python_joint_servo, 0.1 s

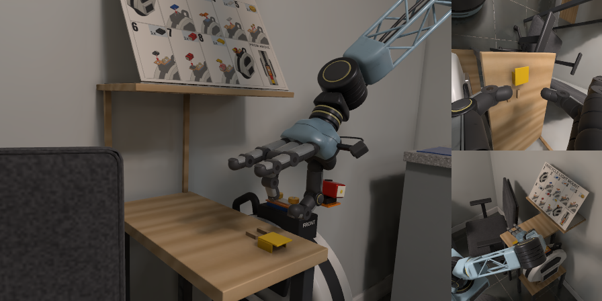R joints 62 53 57 126 -13 24 -84, 584 18 872, 12 59 -80, 18 78 60, 50, tips 0 -38 160, 30 122 159, 0 36 163, -30 122 159. Torso joints 487. Base. Camera 307 559 1059, 60 -79 -15, -79 -61 3
arm.servo_j([1.091, 0.921, 0.989, 2.201, -0.219, 0.413, -1.460])
arm.gripper.move(0.050)
arm.move_thumb(0.000, -0.038, 0.160)
arm.move_index(0.030, 0.122, 0.159)
arm.move_middle(0.000, 0.036, 0.163)
arm.move_ring(-0.030, 0.122, 0.159)
torso.move(0.487)
base.move(0.000, 0.000, 0.000)

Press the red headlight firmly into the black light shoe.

arm.servo_j([1.082, 0.899, 0.983, 2.197, -0.220, 0.422, -1.450])
arm.gripper.move(0.056)
arm.move_thumb(0.000, -0.041, 0.165)
arm.move_index(0.030, 0.125, 0.156)
arm.move_middle(0.000, 0.039, 0.167)
arm.move_ring(-0.030, 0.125, 0.157)
